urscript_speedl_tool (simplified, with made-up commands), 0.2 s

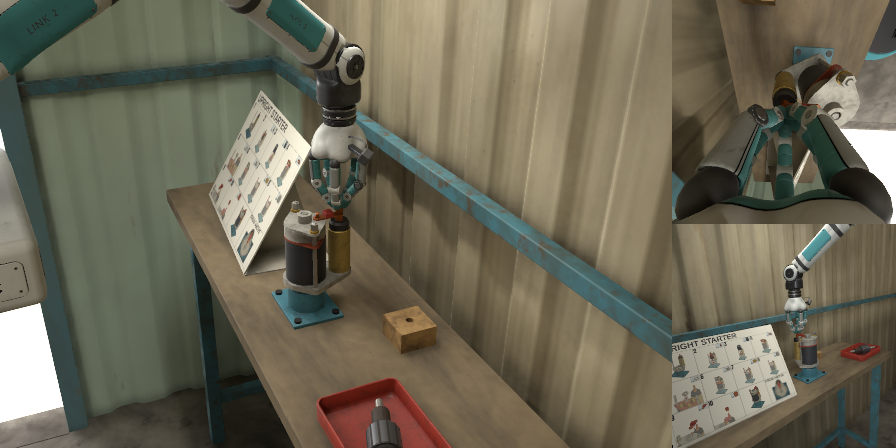R 7 543 1166, 1 100 0, -89 1 46, 3, tips 0 -7 147, 10 0 147, 6 7 146, -6 11 148, -9 -1 147. Camera 757, 0 45 89, 100 0 0

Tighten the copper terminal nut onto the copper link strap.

speedl(in_tool([0.003, 0.000, 0.000, -0.04, 0.02, 1.98]), a=5)
rq_move(255)
set_thumb([0.000, 0.009, -0.009])
set_index([-0.011, 0.006, -0.011])
set_middle([-0.012, -0.014, -0.012])
set_ring([0.006, -0.010, -0.006])
set_little([0.011, 0.005, -0.010])
